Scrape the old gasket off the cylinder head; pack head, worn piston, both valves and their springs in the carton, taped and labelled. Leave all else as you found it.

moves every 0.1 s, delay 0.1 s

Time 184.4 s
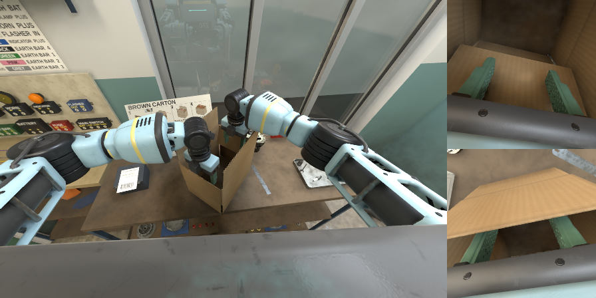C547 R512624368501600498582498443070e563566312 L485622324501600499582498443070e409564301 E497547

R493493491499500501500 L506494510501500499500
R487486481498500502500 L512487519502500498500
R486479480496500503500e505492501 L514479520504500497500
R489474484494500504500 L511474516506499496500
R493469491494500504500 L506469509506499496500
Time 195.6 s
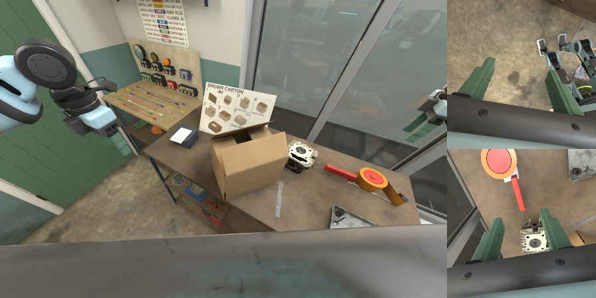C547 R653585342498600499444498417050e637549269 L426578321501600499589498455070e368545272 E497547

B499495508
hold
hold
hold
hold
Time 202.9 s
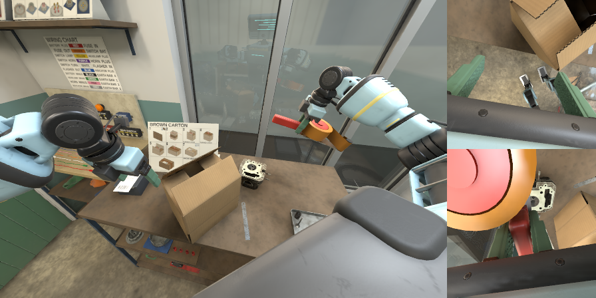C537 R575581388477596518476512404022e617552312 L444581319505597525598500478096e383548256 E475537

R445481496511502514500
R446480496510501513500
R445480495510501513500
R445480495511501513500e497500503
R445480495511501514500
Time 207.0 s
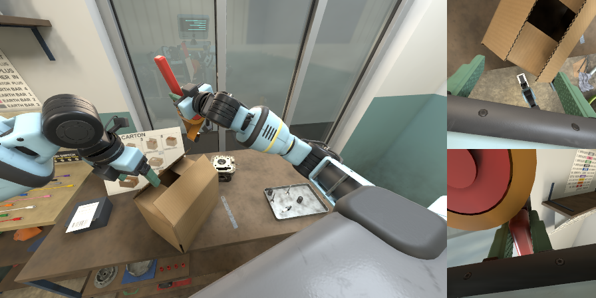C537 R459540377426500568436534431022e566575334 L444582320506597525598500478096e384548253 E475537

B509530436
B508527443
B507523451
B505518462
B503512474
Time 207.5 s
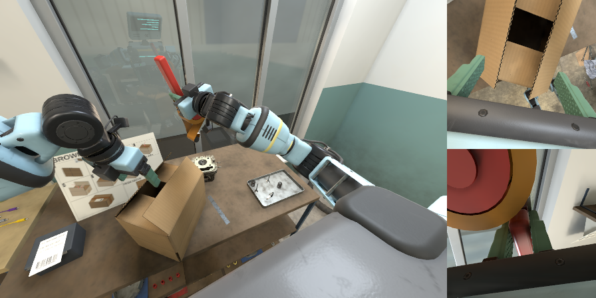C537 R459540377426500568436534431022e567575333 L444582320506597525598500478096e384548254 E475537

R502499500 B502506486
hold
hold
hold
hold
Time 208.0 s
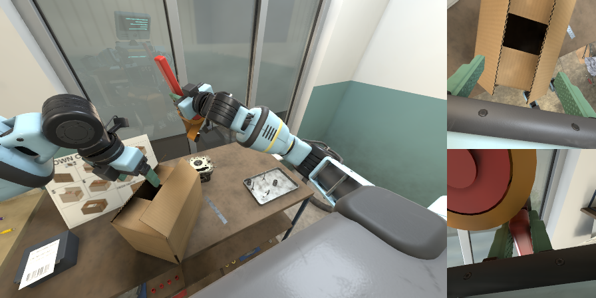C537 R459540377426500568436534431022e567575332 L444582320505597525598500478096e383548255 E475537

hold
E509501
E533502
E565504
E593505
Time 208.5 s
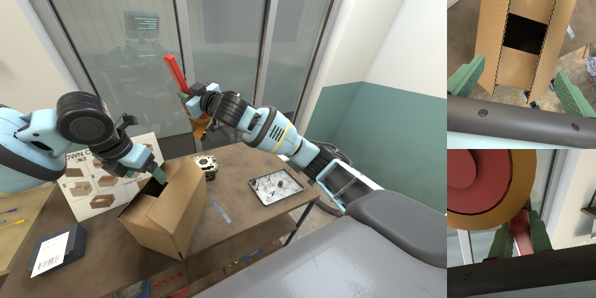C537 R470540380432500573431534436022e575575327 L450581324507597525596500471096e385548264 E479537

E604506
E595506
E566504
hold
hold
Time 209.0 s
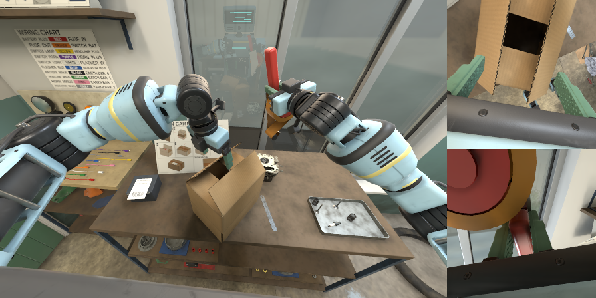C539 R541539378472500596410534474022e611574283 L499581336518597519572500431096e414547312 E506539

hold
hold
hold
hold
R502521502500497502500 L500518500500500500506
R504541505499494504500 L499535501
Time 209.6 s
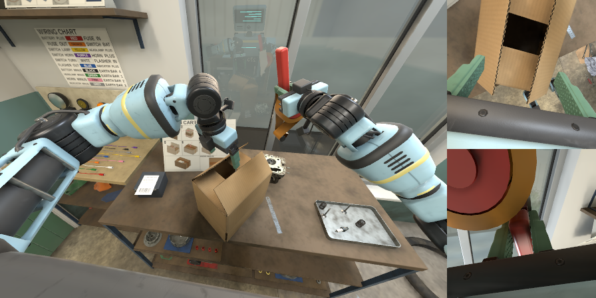C539 R546539376474500597409534476022e613574280 L502581336519596519570500429097e416548315 E508539

R504550508497491505500 L499540501
R500541508497488506500 L500533501
R494533508497484507500 L499529500
R490526508496481507500 L499524500
R490520507496481506500 L499521499500500501460
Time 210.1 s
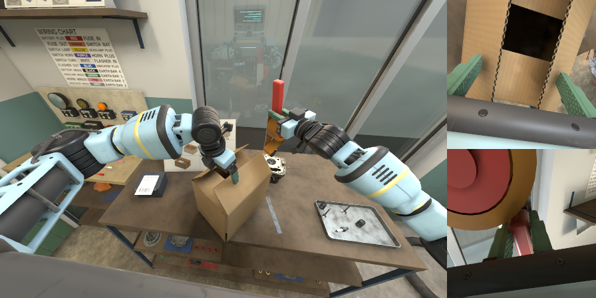C539 R545563381452500588414520453022e616582273 L502600337519596518570500429102e415558314 E508539

R493518507496485505500 L499519499500500501490
R496515506496488504500 L499516500500500500460
R496513505497489504500 L499513500
R498516504497492504500 L499515499e500504500
R498523502497496503500 L500515499
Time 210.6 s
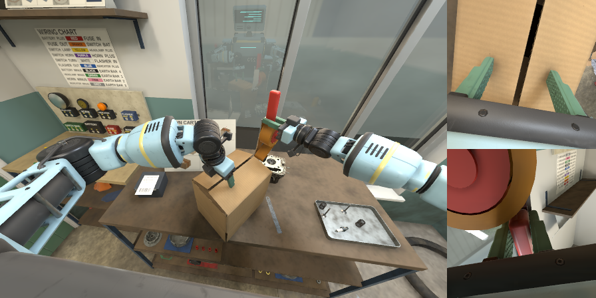C539 R541573384431500572428507431022e619560278 L502607337519596519570500429066e414562313 E508539

R499520501 L500512499
R499508500499500501500
R500499500500500500500
hold
hold
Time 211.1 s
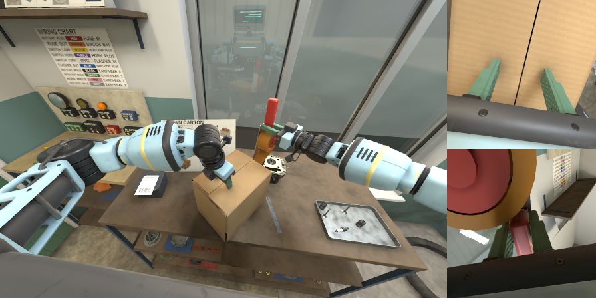C539 R541579384430500571429504430022e617561280 L502610337519596519570500429056e414563313 E508539

R496502496 L500505500
R491505491
R489504489500501501500 L500505500
R491500492
R495499495
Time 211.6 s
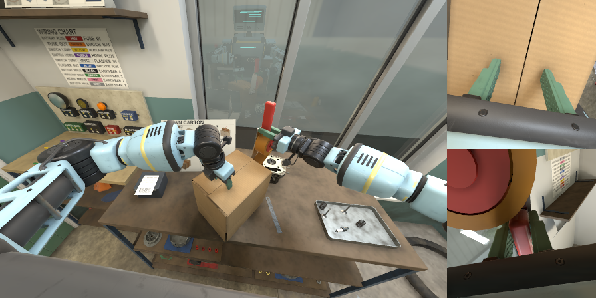C539 R537581380430500572428503430022e618566278 L502611337519596519570500429056e414563313 E508539

R498498498
hold
hold
R497499499
R496499497
hold
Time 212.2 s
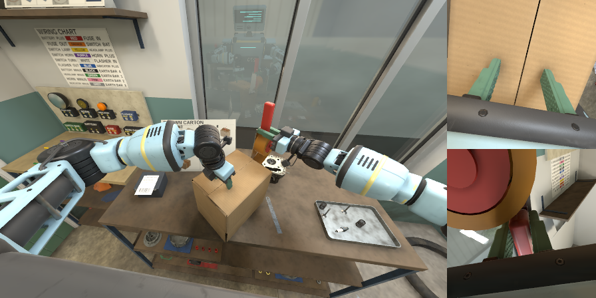C539 R536581379430500572428504430022e618568277 L502611337519596519570500429056e414563313 E508539

hold
hold
R497499499
R497496498
R497485498
R497474498
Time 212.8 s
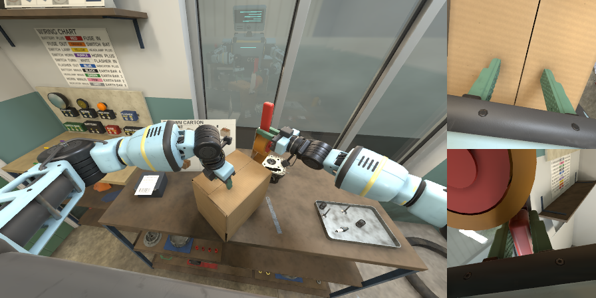C539 R536580379431500572428506431022e618569277 L502611336519596518570500429056e414563313 E508539

R496469497
R496471497499499502500
R494477495500499501500
R490485491501499499500
R487492488503499497500
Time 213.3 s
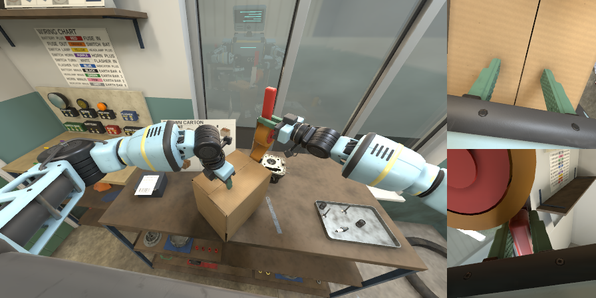C539 R535567378430500572428507430022e620562277 L502611337519596519570500429056e414563313 E508539

R485494486504499496500
R485497486505500496500
R487498487505500496500
R487499487504500496500
R487499487504500497500
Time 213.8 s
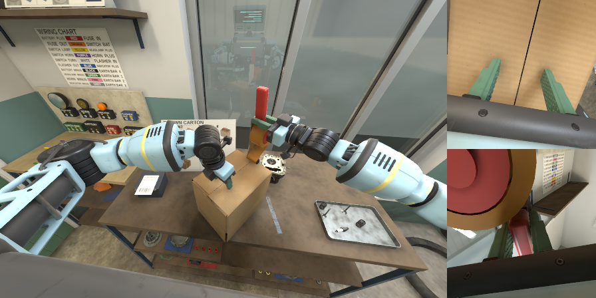C539 R527564371430500571430517431022e619571275 L502611337519596519570500429056e414563313 E508539

R487500488504500497500
R488500489503500497500
R493499493502500498500
hold
hold
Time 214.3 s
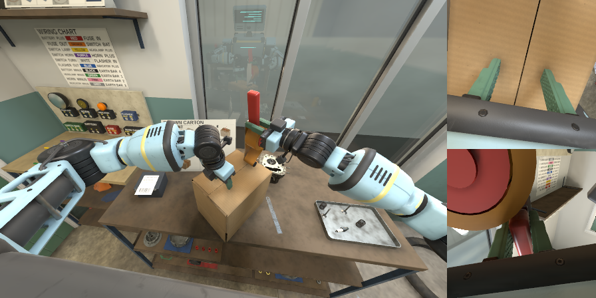C539 R521564365430500571431524432022e616579274 L502611337519596519570500429056e414563313 E508539

hold
R499501500
R499502500
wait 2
R500504501
R500506501
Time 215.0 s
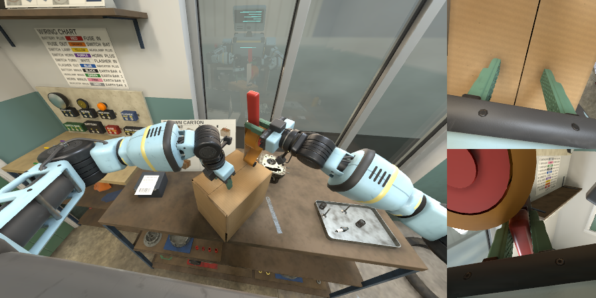C539 R521564364430500571431524432022e616579275 L502611337519596519570500429056e414563313 E508539

hold
hold
hold
R497505498501500499500 L496492505500506498483
R493506495501500498500 L493482511500514494500
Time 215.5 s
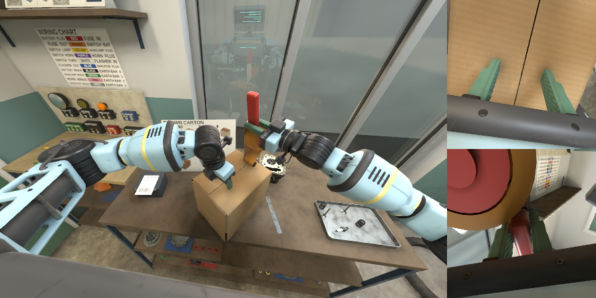C539 R521565364430499571431525432022e616579275 L502611337519596519569501428057e414563313 E508539

R491506494501501498500 L492483515502522490500
R490506493501500499500 L492493514503528488500
R491506493500500499500 L492499513503531487500
R492506493500500499500 L492500513504532487500
R492506493500500499500 L492500512504532487500
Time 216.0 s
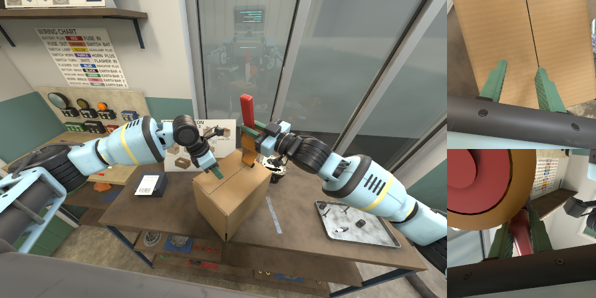C539 R517565361430499571432531433022e614583274 L497606344543590506527493404040e403565309 E508539

R492506493500500499500 L492500511503531487500
R491506493500500499500 L492501511504532487500
R491506493500500499500 L492503509504530487500e508509501
R491506493500500499500 L494506507503521491500
R491506493500500499500 L495510505502510496500
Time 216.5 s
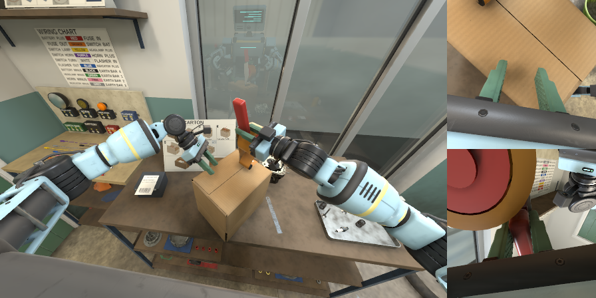C539 R512565357430499571433536435022e612587274 L493606349560578480470499404040e402571307 E508539

R491506493500500499500 L497514502500504499500
R491505493500500499500 L498514502500501500500
R494505496 L499510501
R498505499 L500509501
hold
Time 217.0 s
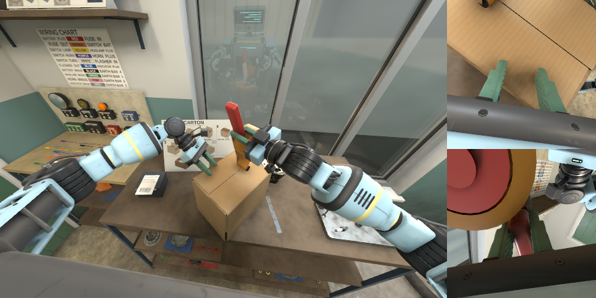C539 R509566354430499571434539436022e609589275 L492610351561576477465500406040e404574307 E508539

hold
R489506491500500499500
R478507481501500498500e487515500
R473508476502500497500e483518500
R473508476502500497500e481518500
R473508476501500497500e480518500
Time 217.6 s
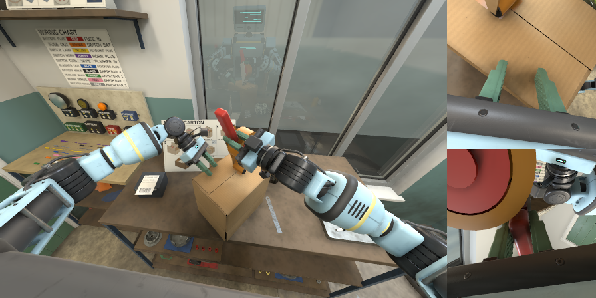C539 R501567347430499571436546438022e605594275 L492610351561576477465500406040e404574307 E508539

R473508475501500498500e479517500
R473509475501500498500
R473509476501500498500
R473509476501500498500
R473509476501500498500
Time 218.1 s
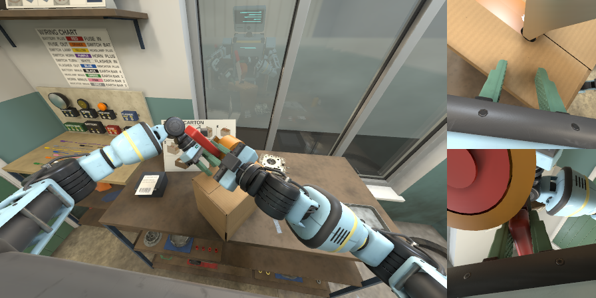C539 R487568333430499572440556443022e594601276 L492610350561576477465500406040e404574307 E508539

R473509475500499498500
R473509475500499498500
R473508476500500498500
R473509476501500498500
R472511475503500496500e473510496
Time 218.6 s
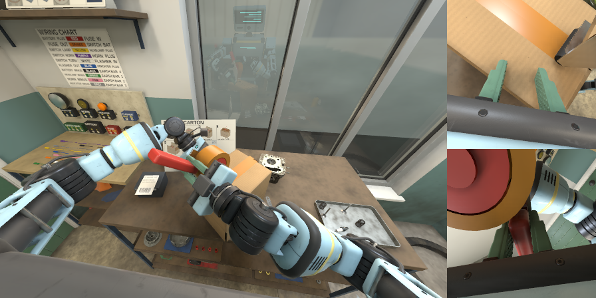C539 R473571319430499572445565447022e580607276 L492610350561576477465500406040e404574307 E508539

R472515475506500493500e475507497
R474519476507500491500e479507496
R476524478509499489500e483507495
R479529481510499488500e487507494
R481534483510500488500e490507493
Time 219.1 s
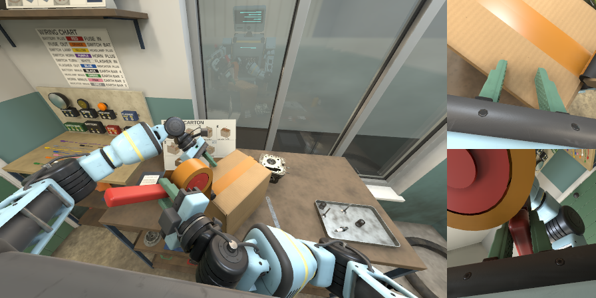C539 R460578306430499571458582460022e568610275 L492610351561576477465500406040e404574307 E508539

R484537486509500490500e493508492
R488536490507500492500e496508491
R494525495503500496500e499507493
hold
hold
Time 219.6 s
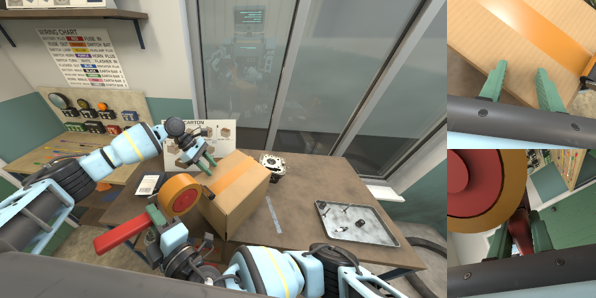C539 R452593299430499571478595480023e565612273 L492610351561576477465500406040e404574307 E508539

hold
R498503499
R496503497
hold
hold
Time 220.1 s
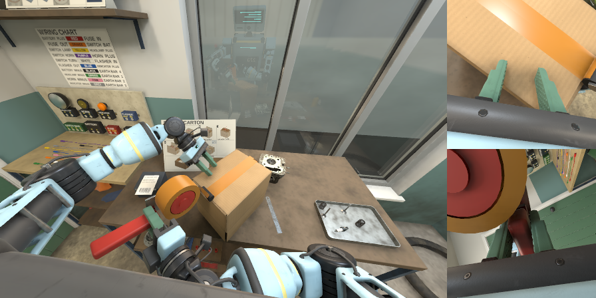C539 R451593297430499571478595480023e564612273 L492610350561576477465500406040e404574307 E508539

hold
hold
R500504501
R498503500
R497499498
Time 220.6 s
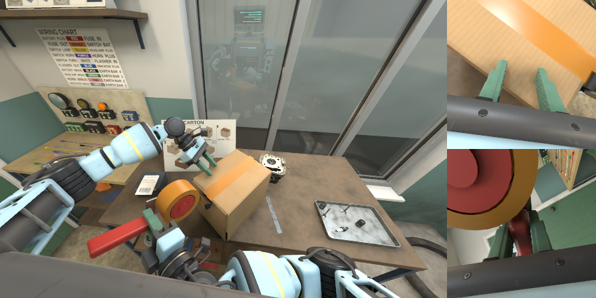C539 R450594297430500571476594477022e563613272 L492610350561576477465500406040e404574307 E508539

hold
hold
hold
R502500502
R503500504
hold
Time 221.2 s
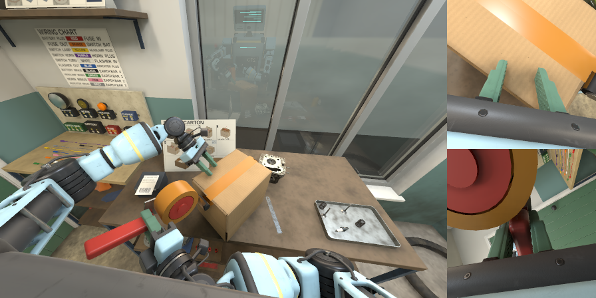C539 R450594296430500571475594476022e562614271 L492610350561576477465500406040e404574307 E508539

R501500502
R501500501
hold
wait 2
R502500503
R503500504
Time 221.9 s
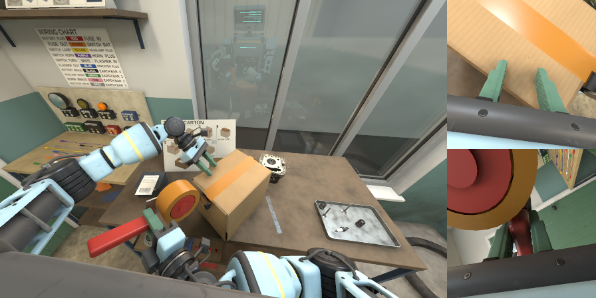C539 R451594297430500571475594476022e563614271 L492610350561576477465500406040e404574307 E508539

R503499504
R501499502
hold
hold
R500508501
R501517501501500498500
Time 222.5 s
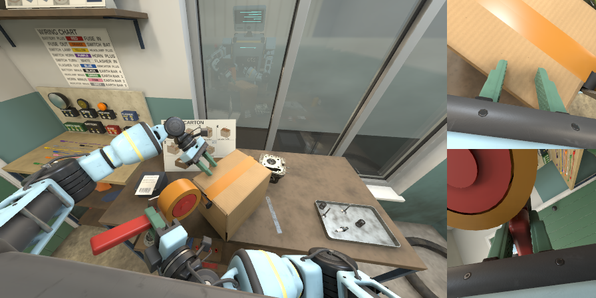C539 R452594298430500571475594476022e564614271 L492610350561576477465500406040e404574307 E508539

R501520502
R502516504500500500500e505503495
R509498509493500507500e509501498
R517479516486500514500e512498501
R521470520483500518500e514497503
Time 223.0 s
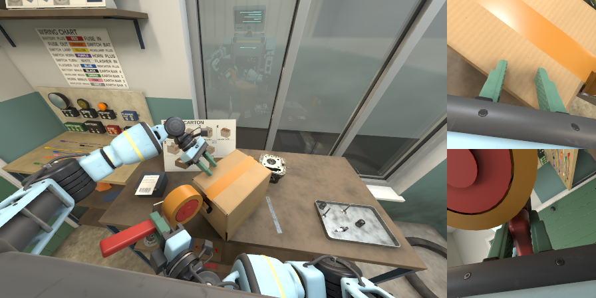C539 R453600299430500571471591471022e567616268 L492610351561576477465500406040e404574307 E508539

R522470523483501518500e514497502
R524473525483500518500e516497501
R525476524485500517500e517496501
R516486516491501510500e511497501
Re504498501
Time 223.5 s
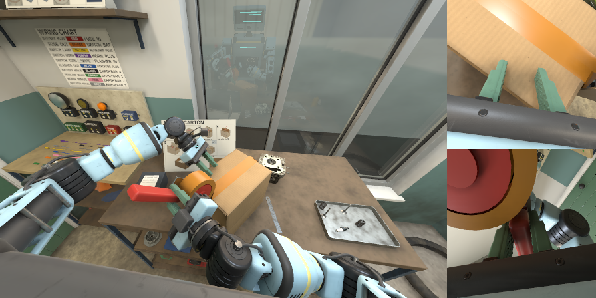C539 R465585311429500571443560444022e575615269 L492610350561576477465500406040e404574307 E508539

hold
R501500502502500498500
hold
hold
R493487494
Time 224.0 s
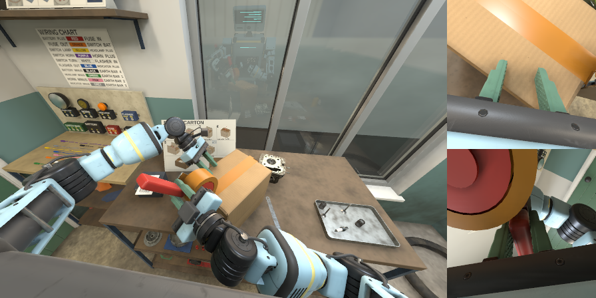C539 R466584312430500571441556442022e576615269 L492610351561576477465500406040e404574307 E508539

R487472488501500499500
R490458491
R500452501499500502500e483480526 L499507501
R509455511498500503500e495477525 L495495504
R517464519497500503500e506480519 L490481509501500502500
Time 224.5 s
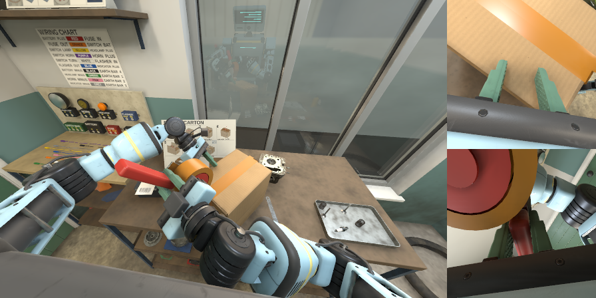C539 R463568309430500572440555442022e567609276 L492610351561576477465500406040e404574307 E508539

R526476527497500504500e522484511 L485468517503500505500
R533488534496500505500e535488504 L480468521504500511500
R536493539496500505500e539490500 L475473527506500518500
R537493540496500505500e537488499 L469479532508500524500
R537494539496500504500e536487499 L466483535509501527500
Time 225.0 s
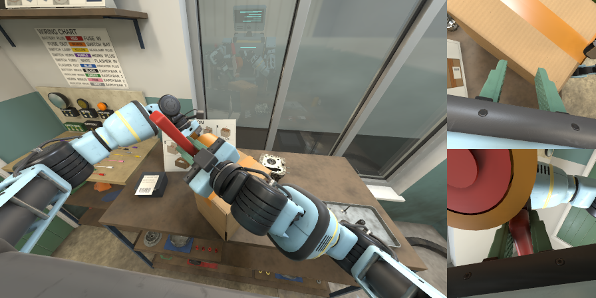C539 R477556325430500571436545437022e579601281 L483596360548586483465501406040e406561311 E508539

R537494539496501504500e534486498 L468483533509500525500
R540495537497504504500e529488496 L480489520506500516500
R542496535498507503500 L492497507
R544499534499511501500 L498502501500500502500
R546499532500513500500
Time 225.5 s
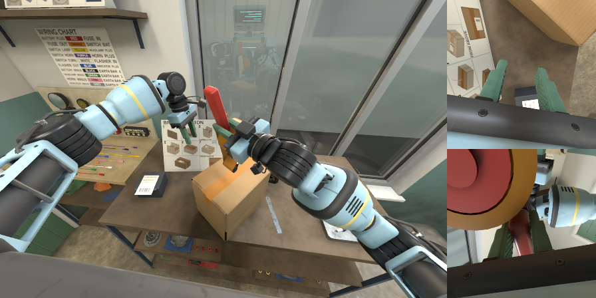C539 R498554345434499575430535438022e596595279 L470589373517598494465500406040e415549315 E508539

R548500531500514499500
R548500531501514499500
R548499531501514500500
R547500531500514500500
R547500530500514500500
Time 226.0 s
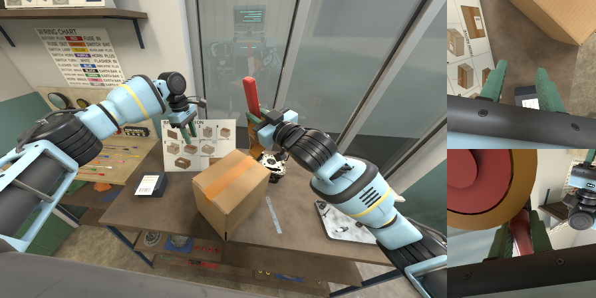C539 R524553363454499589417535457022e603594276 L470589373516599494465500406040e415549315 E508539

R547502528500514500500e507496498
R541513519494512500500e509496497
R534525508488510499500e509497495
R525539494482509499500e510499492
R519548485477507500500
